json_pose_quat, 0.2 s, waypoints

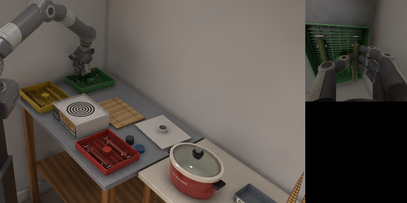R 761 -256 81, 23 15 -96, 71 65 27, 12, tips 0 -19 175, 30 17 177, 0 16 178, -30 16 178. Base. Camera -1216 -614 1085, 86 -4 -51, 1 -99 10
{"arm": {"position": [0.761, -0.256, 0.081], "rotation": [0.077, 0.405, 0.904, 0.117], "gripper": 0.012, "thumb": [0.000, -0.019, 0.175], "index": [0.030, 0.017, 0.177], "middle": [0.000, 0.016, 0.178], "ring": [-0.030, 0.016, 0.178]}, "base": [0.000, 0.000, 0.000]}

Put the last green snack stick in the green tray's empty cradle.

{"arm": {"position": [0.769, -0.252, 0.078], "rotation": [0.063, 0.403, 0.903, 0.137], "gripper": 0.000, "thumb": [0.000, -0.014, 0.173], "index": [0.030, 0.014, 0.177], "middle": [0.000, 0.012, 0.176], "ring": [-0.030, 0.015, 0.176]}}
